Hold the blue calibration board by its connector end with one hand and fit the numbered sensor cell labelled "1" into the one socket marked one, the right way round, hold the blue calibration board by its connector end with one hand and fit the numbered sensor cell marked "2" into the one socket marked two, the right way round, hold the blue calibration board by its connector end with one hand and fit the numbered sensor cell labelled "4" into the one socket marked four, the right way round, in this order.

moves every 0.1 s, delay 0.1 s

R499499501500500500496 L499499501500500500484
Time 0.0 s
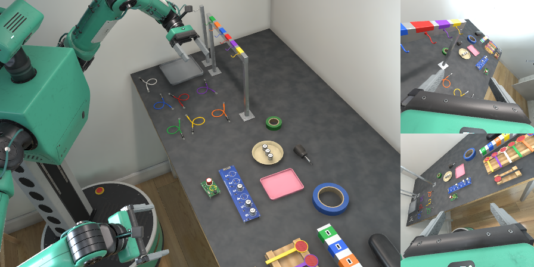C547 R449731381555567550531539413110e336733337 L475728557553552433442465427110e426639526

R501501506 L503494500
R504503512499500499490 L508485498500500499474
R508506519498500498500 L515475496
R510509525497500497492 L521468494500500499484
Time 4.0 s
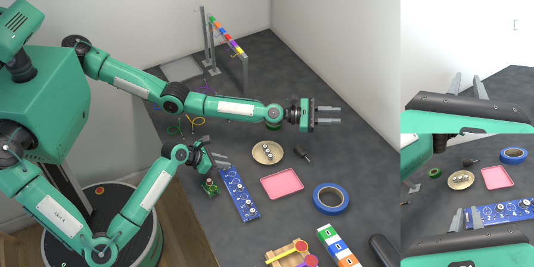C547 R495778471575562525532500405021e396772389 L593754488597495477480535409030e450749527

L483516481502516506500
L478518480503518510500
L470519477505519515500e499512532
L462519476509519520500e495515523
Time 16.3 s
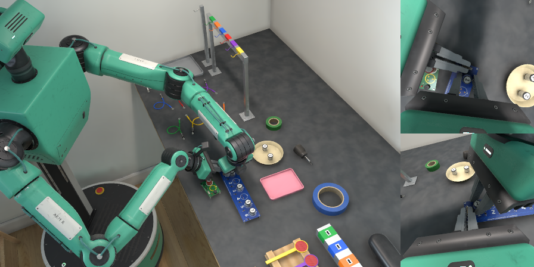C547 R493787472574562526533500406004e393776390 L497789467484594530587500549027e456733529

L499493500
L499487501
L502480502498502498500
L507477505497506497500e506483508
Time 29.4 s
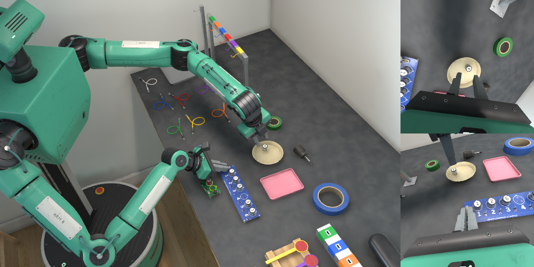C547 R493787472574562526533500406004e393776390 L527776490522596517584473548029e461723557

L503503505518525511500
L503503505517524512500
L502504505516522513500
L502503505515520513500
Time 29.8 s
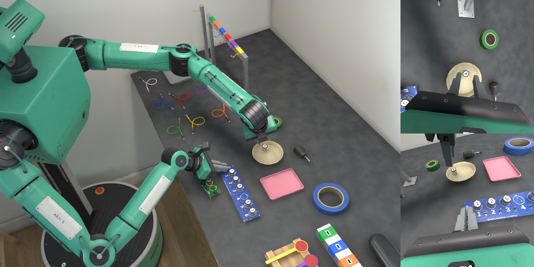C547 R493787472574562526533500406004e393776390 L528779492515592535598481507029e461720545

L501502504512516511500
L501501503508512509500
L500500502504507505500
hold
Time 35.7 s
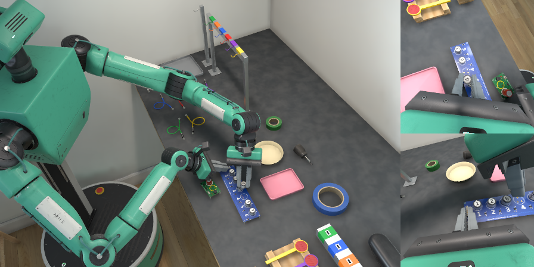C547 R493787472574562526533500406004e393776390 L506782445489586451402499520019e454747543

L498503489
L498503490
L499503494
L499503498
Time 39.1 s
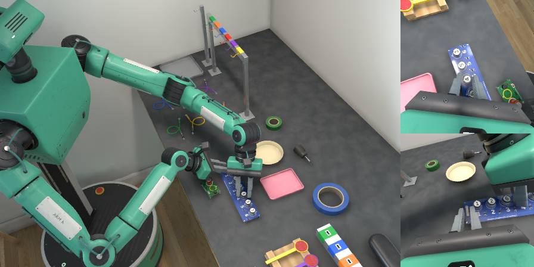C547 R493787472574562526533500406014e393776390 L506789440489587451402499520026e452749538

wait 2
R496495499 L498494500
R493491498 L498489500
R490487497e500495492 L499484501
R487484497 L498481502501500499500
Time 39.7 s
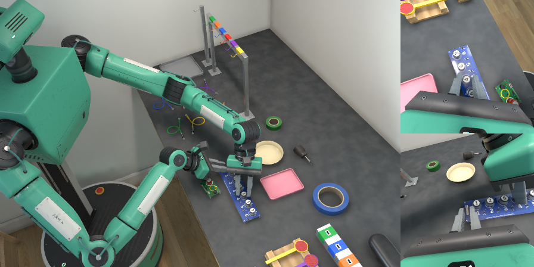C547 R492785471574562526533500406013e392776389 L506786440489587451402499520026e453749538

R480479494499500502500 L495475505503499496500e506488508
R473473491498500504500 L491470509506498493500
R470471491498500505500 L489469513508498491500
R472474492498500506500 L489472513508498491500
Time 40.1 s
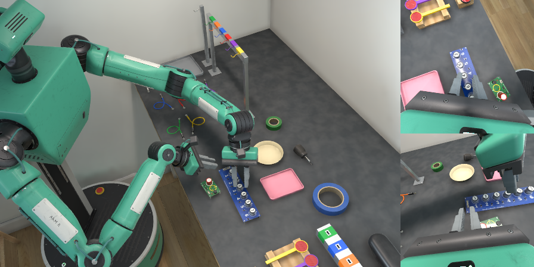C547 R482775468572565525533500406013e392773384 L504776443497590456402505518026e455744542

R477479493498500505500 L491477511507498492500
R482483495498500503500 L493483508505499494500
R490490497499500502500 L495490505503500497500
L497496502501500499500
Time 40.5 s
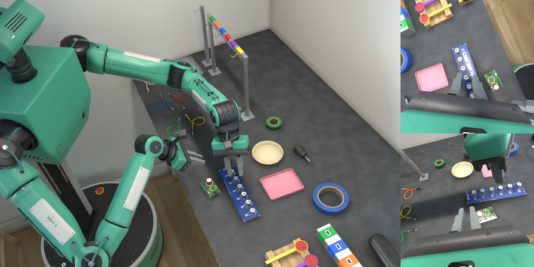C547 R474768466568569524533500406013e393769380 L501767447507593464403514517026e457740547

L499499500
hold
hold
hold
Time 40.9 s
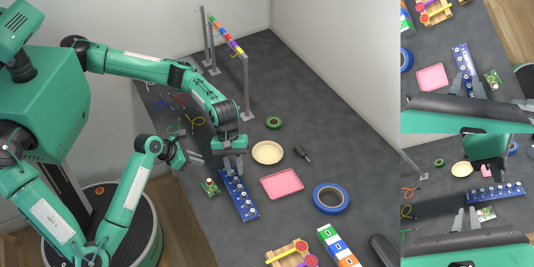C547 R473767465567570524533500406013e393768380 L501767447508593465403515517026e457740547

hold
hold
hold
hold
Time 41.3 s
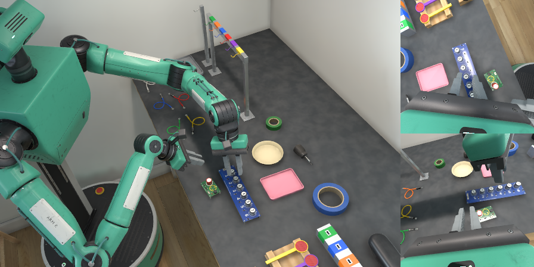C547 R473767465568570524533500406013e393768380 L500767447508593465403515517026e457740547

hold
hold
hold
hold
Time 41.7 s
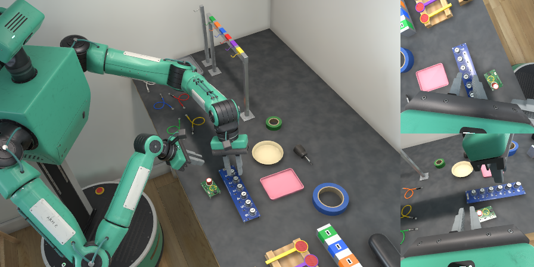C547 R473767465568570524533500406013e393768380 L500767447508593465403515517026e457740547

done
